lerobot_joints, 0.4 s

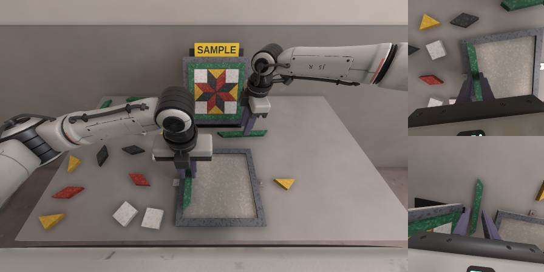R joints 96 29 -108 82 -83 75 -41, 527 -156 46, 0 0 -100, -100 -5 0, 34. L joints 66 22 -75 117 72 -105 90, 340 46 55, 0 0 -100, 0 -100 0, 21. Torso joints 334. Base. Head 0 53. Camera 144 0 495, 61 0 -79, 0 -100 0
{"right_j1.pos": 95.6, "right_j2.pos": 28.6, "right_j3.pos": -108.5, "right_j4.pos": 82.0, "right_j5.pos": -82.8, "right_j6.pos": 74.9, "right_j7.pos": -41.3, "right_grip.pos": 27, "left_j1.pos": 66.1, "left_j2.pos": 21.8, "left_j3.pos": -75.0, "left_j4.pos": 117.4, "left_j5.pos": 72.2, "left_j6.pos": -104.6, "left_j7.pos": 90.3, "left_grip.pos": 16, "t1.pos": 333.8, "forward.pos": 0.0, "left.pos": 0.0, "turn_left.pos": 0.0, "pan.pos": -0.1, "tilt.pos": 52.6}

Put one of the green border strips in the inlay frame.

{"right_j1.pos": 93.3, "right_j2.pos": 27.9, "right_j3.pos": -109.4, "right_j4.pos": 81.3, "right_j5.pos": -84.2, "right_j6.pos": 72.6, "right_j7.pos": -41.0, "right_grip.pos": 27, "left_j1.pos": 68.3, "left_j2.pos": 22.5, "left_j3.pos": -79.6, "left_j4.pos": 120.2, "left_j5.pos": 71.8, "left_j6.pos": -101.3, "left_j7.pos": 93.8, "left_grip.pos": 0, "t1.pos": 335.1, "forward.pos": 0.0, "left.pos": 0.0, "turn_left.pos": 0.0, "pan.pos": -0.1, "tilt.pos": 52.5}
